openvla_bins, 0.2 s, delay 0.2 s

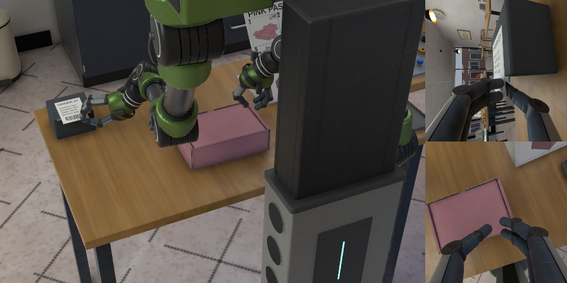R 107 -106 1837, -7 54 84, 99 -8 13, 13, tips 0 -16 145, 12 14 146, -12 15 147. L -377 -81 1935, -97 19 16, 24 79 56, 0, tips 0 16 147, 12 4 138, -12 5 137. Base. Camera 2009, -1 -79 -62

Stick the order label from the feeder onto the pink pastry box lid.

128 128 128 128 128 128 26 128 128 128 128 128 128 128 128 128 127 121 124 116 132 123 0 128 123 126 128 128 128 128 127 129 128 128 128
